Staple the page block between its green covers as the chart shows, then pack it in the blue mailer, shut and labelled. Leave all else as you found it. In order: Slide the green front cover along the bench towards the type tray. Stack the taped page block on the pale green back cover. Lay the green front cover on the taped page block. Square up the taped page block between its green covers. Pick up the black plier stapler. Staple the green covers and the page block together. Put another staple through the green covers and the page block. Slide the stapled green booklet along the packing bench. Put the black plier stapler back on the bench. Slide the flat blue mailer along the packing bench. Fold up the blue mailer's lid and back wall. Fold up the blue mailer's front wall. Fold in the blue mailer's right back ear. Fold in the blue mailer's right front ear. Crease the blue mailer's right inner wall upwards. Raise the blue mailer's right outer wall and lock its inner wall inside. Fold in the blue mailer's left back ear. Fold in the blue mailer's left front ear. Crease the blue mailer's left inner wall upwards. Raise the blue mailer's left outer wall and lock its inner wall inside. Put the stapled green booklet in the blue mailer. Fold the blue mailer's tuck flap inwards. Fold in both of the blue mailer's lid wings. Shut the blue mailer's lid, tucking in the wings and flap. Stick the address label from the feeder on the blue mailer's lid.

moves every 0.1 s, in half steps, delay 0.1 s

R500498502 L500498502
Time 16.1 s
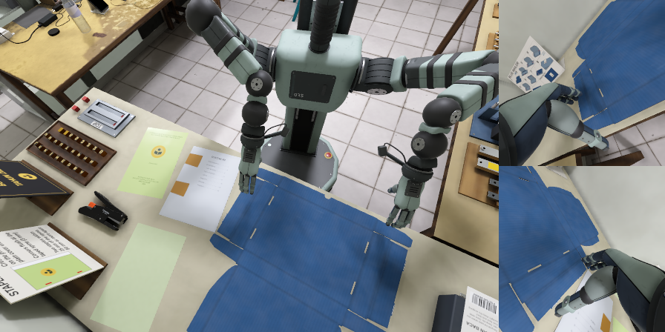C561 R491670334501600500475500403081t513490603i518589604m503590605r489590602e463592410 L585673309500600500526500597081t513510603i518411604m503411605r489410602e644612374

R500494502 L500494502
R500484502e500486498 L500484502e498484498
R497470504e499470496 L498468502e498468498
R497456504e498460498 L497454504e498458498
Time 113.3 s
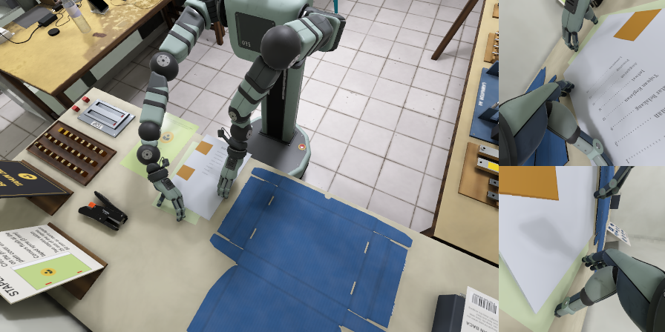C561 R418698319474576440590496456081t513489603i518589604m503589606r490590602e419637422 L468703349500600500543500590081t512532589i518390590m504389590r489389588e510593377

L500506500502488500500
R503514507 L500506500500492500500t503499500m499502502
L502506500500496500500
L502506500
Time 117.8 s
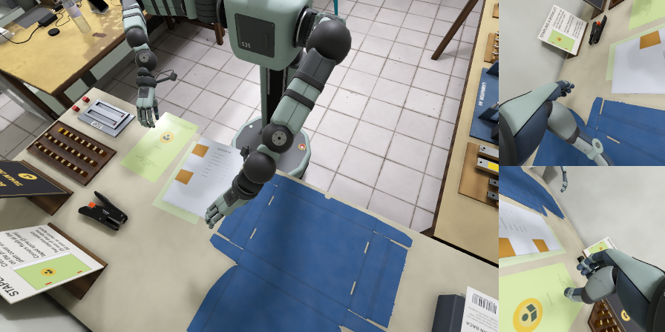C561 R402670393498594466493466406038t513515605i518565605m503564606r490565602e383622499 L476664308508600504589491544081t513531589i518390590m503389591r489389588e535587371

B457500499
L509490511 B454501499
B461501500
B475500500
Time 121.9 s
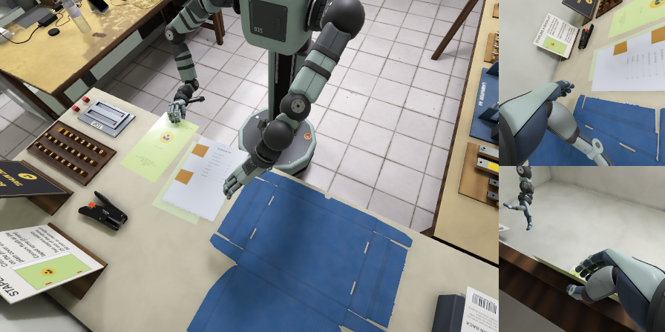C561 R412701417512531406481407467026t513520604i518559606m503558605r490559602e406666512 L487664328508600504590491544081t513531589i518390590m503389591r489389588e545587390

Rt500504500i500494499m500496500r500495500
Ri500495500m500496500r500494500
Rt500503500i500496500m500495500r500494500
Rt500503500i500496500m500496500r500494500
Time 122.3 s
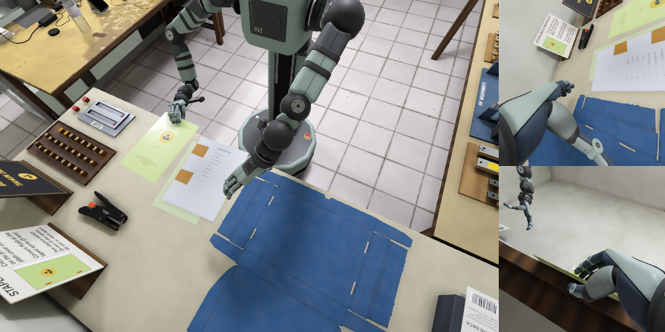C561 R412701417512531406481407467018t513524604i518553605m503554605r490554602e407666512 L487664328507600504590492544081t513531589i518390590m503389591r489389588e545587390

Rt500503500i500495500m500495500r500494500
Rt500503500i500496500m500495500r500494499
Rt500503500i500495500m500495500r500493499
Rt500504500i500495500m500495500r500497499
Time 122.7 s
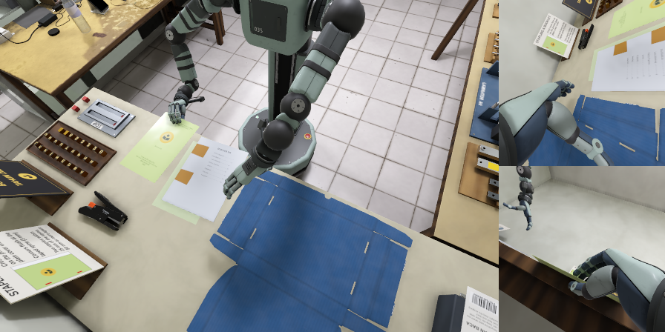C561 R412701417512531406481407468009t513527604i518548605m503549605r489550603e407666512 L487664328507600504590492544081t513531589i518390590m503389591r489389588e545587390

Rt500504500i500495500m500495500
Rt500504500i500495499m500494499
Rt500504500i500495499m500493499
Rt500504500i500496499m500498499
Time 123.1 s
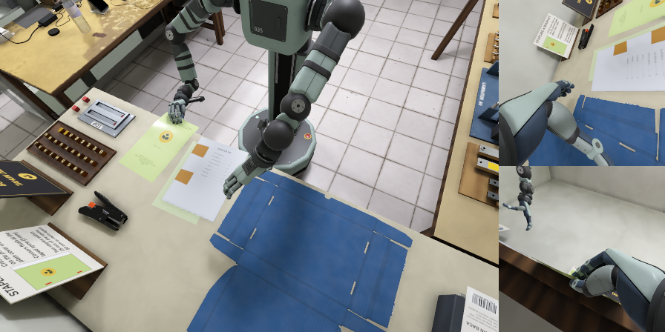C561 R412700417512530405482407468001t513531604i518542605m503546606r489550603e406666512 L487664328507600504590492544081t513531589i518390590m503389591r489389588e545587390

Rt500505500i500496499
Rt500506500
Rt500507500
Rt500506499m500496499
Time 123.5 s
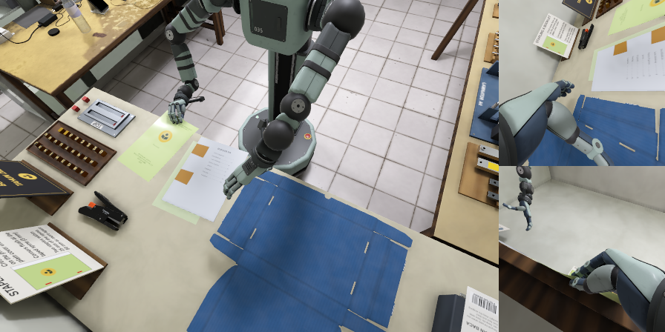C561 R412700417512530405482407468000t513532606i518542605m503547606r489549603e406666512 L487664328507600504590492544081t513531589i518390590m503389591r489389588e545587390

Rt501511496i499493497m500494498r500497499
Rt501517494i498490496m501491497
Rt502518494i498490496
hold
